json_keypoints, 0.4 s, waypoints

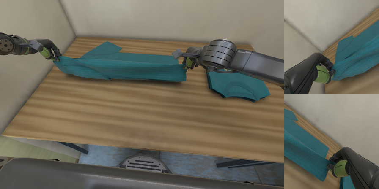R 525 -151 141, 21 0 -98, 98 1 21, 0, tips 21 45 122, 23 60 128, 5 48 123, -12 47 122, -27 49 109. L 523 465 140, 19 0 -98, -98 0 -19, 0, tips 18 -46 121, 20 -61 126, 5 -58 125, -13 -51 122, -28 -54 109. Base. Head 6 54. Camera 95 9 504, 58 6 -81, 10 -100 0
{"right": {"points": [500.5, -151.8, 258.1, 515.6, -151.4, 138.7, 535.1, -151.2, 142.8], "thumb": [20.6, 45.4, 122.0], "index": [22.6, 60.0, 127.6], "middle": [5.1, 48.4, 123.4], "ring": [-12.4, 46.9, 121.9], "little": [-27.4, 48.9, 109.3]}, "left": {"points": [499.7, 465.8, 257.4, 513.2, 465.3, 137.8, 532.8, 465.4, 141.7], "thumb": [18.3, -45.6, 120.9], "index": [20.0, -61.1, 126.2], "middle": [5.0, -57.7, 125.4], "ring": [-12.9, -51.4, 121.6], "little": [-27.5, -53.5, 109.3]}, "base": [0.0, 0.0, 0.000], "head": [0.098, 0.950]}

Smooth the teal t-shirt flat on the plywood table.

{"right": {"points": [486.8, -153.1, 232.3, 500.5, -153.3, 112.7, 520.1, -153.0, 116.6], "thumb": [21.2, 79.8, 99.9], "index": [18.6, 29.9, 113.5], "middle": [4.8, 40.6, 118.7], "ring": [-12.3, 47.6, 121.9], "little": [-27.3, 48.9, 109.3]}, "left": {"points": [485.5, 468.3, 232.1, 497.9, 467.8, 112.3, 517.5, 467.9, 116.0], "thumb": [21.0, -76.5, 101.8], "index": [19.7, -33.8, 114.0], "middle": [4.4, -45.2, 119.0], "ring": [-12.5, -53.1, 121.8], "little": [-27.4, -53.5, 109.3]}, "base": [0.0, -0.5, 0.000]}
